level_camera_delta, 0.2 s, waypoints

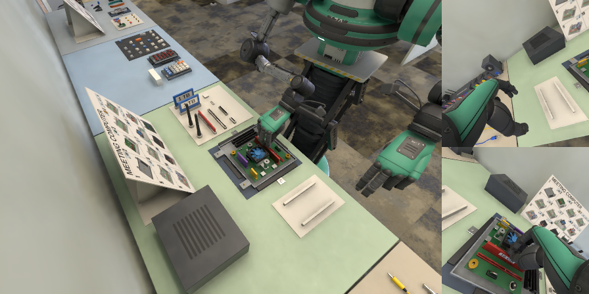R 138 640 509, -11 99 -8, -82 -14 -56, 0, tips 15 44 123, 24 50 125, 5 49 125, -10 40 62, -21 40 57. L 337 491 274, -1 100 0, 73 0 68, 68, tips 16 -5 125, 23 -88 126, 6 -89 126, -10 -40 66, -21 -39 59. Base. Camera 703, -4 79 61, 100 5 0

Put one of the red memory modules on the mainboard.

R500506500t500501500i500498499m500498499r500500498l500500498 L500500500500500500499t500500500i500500500m500500500r500500500l500500499 B500500500
